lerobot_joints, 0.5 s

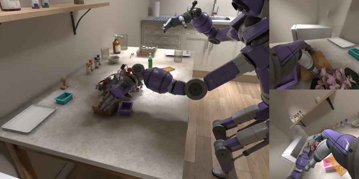R joints 75 61 -16 126 -87 54 -105, 475 -108 344, -6 94 -34, 100 4 -4, 96, tips 15 -12 123, 21 106 124, 4 106 125, -13 107 122. L joints 79 12 -23 60 -29 -77 112, 740 319 44, 61 12 -78, -3 -98 -18, 90, tips 16 5 125, 21 -94 127, 4 -106 125, -13 -105 122. Torso joints 328. Camera 359 1018 526, 28 -84 -47, -95 -30 -2
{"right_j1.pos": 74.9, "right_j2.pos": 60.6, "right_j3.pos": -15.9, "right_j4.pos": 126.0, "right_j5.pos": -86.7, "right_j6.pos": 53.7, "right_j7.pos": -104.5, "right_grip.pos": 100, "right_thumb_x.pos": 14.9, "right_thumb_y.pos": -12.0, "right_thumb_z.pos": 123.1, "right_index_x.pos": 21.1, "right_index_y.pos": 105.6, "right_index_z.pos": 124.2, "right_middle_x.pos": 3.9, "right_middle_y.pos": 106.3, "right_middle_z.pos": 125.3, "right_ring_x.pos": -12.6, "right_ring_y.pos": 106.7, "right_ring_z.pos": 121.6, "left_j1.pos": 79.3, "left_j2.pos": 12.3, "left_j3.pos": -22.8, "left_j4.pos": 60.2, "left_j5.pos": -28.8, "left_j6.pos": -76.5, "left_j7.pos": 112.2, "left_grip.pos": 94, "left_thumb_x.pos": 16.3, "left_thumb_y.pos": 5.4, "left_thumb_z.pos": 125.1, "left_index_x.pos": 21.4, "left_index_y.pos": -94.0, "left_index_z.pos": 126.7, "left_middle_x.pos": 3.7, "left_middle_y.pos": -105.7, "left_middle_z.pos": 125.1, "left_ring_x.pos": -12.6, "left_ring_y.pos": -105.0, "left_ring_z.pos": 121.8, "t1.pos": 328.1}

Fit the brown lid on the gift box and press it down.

{"right_j1.pos": 75.2, "right_j2.pos": 60.3, "right_j3.pos": -16.2, "right_j4.pos": 125.7, "right_j5.pos": -86.9, "right_j6.pos": 53.9, "right_j7.pos": -104.5, "right_grip.pos": 100, "right_thumb_x.pos": 14.9, "right_thumb_y.pos": -12.0, "right_thumb_z.pos": 123.1, "right_index_x.pos": 21.1, "right_index_y.pos": 105.6, "right_index_z.pos": 124.2, "right_middle_x.pos": 3.9, "right_middle_y.pos": 106.3, "right_middle_z.pos": 125.3, "right_ring_x.pos": -12.6, "right_ring_y.pos": 106.7, "right_ring_z.pos": 121.6, "left_j1.pos": 79.3, "left_j2.pos": 11.9, "left_j3.pos": -23.0, "left_j4.pos": 57.6, "left_j5.pos": -29.2, "left_j6.pos": -74.8, "left_j7.pos": 113.4, "left_grip.pos": 79, "left_thumb_x.pos": 13.1, "left_thumb_y.pos": -8.1, "left_thumb_z.pos": 127.3, "left_index_x.pos": 20.6, "left_index_y.pos": -91.3, "left_index_z.pos": 127.7, "left_middle_x.pos": 4.5, "left_middle_y.pos": -95.2, "left_middle_z.pos": 126.1, "left_ring_x.pos": -11.7, "left_ring_y.pos": -100.0, "left_ring_z.pos": 122.9, "t1.pos": 327.9}
